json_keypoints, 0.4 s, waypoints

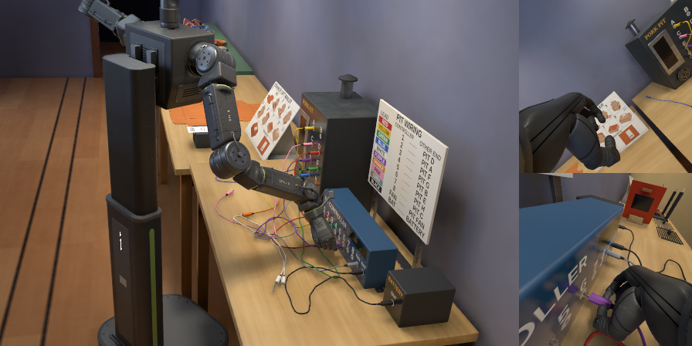R 256 -596 35, 43 -13 -89, -51 -85 -12, 3, tips 15 27 90, 16 47 92, 6 38 52, -8 36 46, -19 35 42. L 400 298 353, 29 -17 -94, -82 47 -34, 13, tips 14 -22 90, 14 -58 92, 5 -37 62, -8 -34 55, -18 -33 50. Base. Camera -1005 -1519 994, 64 65 -42, 73 -68 5
{"right": {"points": [203.6, -580.2, 141.5, 261.4, -586.4, 35.9, 249.9, -605.7, 33.1], "thumb": [15.0, 27.2, 90.3], "index": [15.6, 47.1, 92.2], "middle": [5.7, 37.7, 52.2], "ring": [-8.4, 36.1, 46.5], "little": [-18.7, 34.8, 42.2]}, "left": {"points": [365.0, 318.7, 466.4, 386.5, 306.1, 347.8, 413.4, 290.5, 359.0], "thumb": [14.3, -21.5, 90.5], "index": [14.3, -57.6, 91.6], "middle": [5.4, -36.7, 62.2], "ring": [-8.0, -34.0, 55.1], "little": [-17.8, -32.9, 50.3]}, "base": [0.0, 0.0, 0.000]}

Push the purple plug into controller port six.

{"right": {"points": [214.0, -570.2, 144.2, 263.2, -590.3, 36.2, 253.0, -607.5, 36.6], "thumb": [16.0, 35.6, 86.3], "index": [17.6, 37.1, 85.7], "ring": [-8.5, 36.3, 46.3], "little": [-18.4, 34.8, 42.1]}, "left": {"points": [365.0, 318.6, 466.4, 386.3, 306.0, 347.8, 413.5, 290.3, 359.1], "thumb": [14.4, -21.4, 90.5], "index": [14.3, -57.9, 91.6], "middle": [5.4, -36.4, 62.0], "ring": [-8.0, -33.9, 54.8], "little": [-17.7, -33.0, 50.3]}, "base": [0.1, -0.2, 0.000]}
